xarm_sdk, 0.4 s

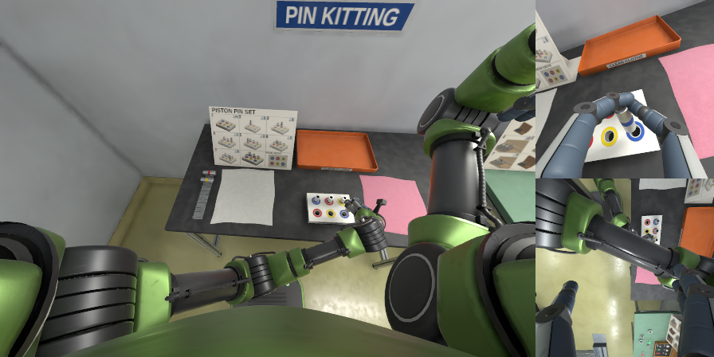R 235 -344 1501, 0 0 -100, 100 0 0, 126, tips 0 -75 146, 12 74 147, -12 74 147. L 410 -353 999, 84 0 -55, -23 -91 -34, 2, tips 0 11 145, 12 4 141, -12 -19 147. Base. Head 0 57. Camera 103 -3 1655, 54 0 -84, 0 -100 0
right.set_servo_cartesian([234.8, -344.4, 1501.0, -179.9, -0.1, 90.0])
right.set_gripper_position(850)
right.move_thumb(0.0, -74.8, 145.6)
right.move_index(11.5, 73.6, 146.7)
right.move_middle(-11.5, 73.6, 146.7)
left.set_servo_cartesian([410.0, -352.8, 998.9, -148.5, -49.8, -39.0])
left.set_gripper_position(12)
left.move_thumb(0.0, 11.1, 144.7)
left.move_index(11.5, 3.7, 141.5)
left.move_middle(-11.5, -19.5, 147.0)
base.move(0.0, 0.0, 0.0)
head.move(0.0, 57.3)

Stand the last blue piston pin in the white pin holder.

right.set_servo_cartesian([234.4, -344.6, 1501.0, -179.9, 0.0, 90.0])
left.set_servo_cartesian([408.8, -354.4, 987.8, -148.6, -49.7, -39.4])
left.set_gripper_position(0)
left.move_thumb(0.0, -4.4, 137.9)
left.move_index(11.5, 6.6, 139.7)
left.move_middle(-11.5, 4.7, 136.7)
